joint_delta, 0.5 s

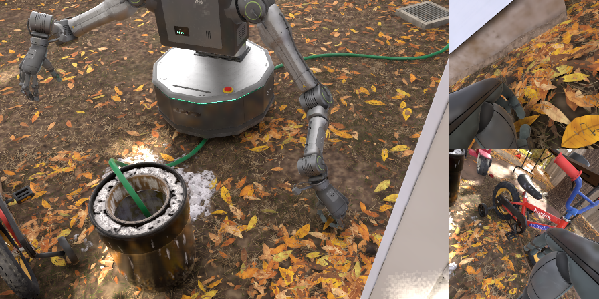R joints 24 63 123 58 -94 35, 567 -451 398, 0 0 -100, 100 0 0, 114, tips 18 -13 147, 25 124 148, 5 125 149, -15 125 145, -33 123 122. L joints 9 40 74 6 -70 68, 543 701 16, 0 0 -100, -37 -93 0, 5, tips 21 -39 128, 22 -70 130, 8 -53 80, -12 -50 71, -26 -48 64. Torso joints 78. Camera 1436 763 1205, -65 -34 -68, -40 91 -7

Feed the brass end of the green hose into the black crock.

L522472493440349693495t500497499i501504498m500500498r500499498l501499499
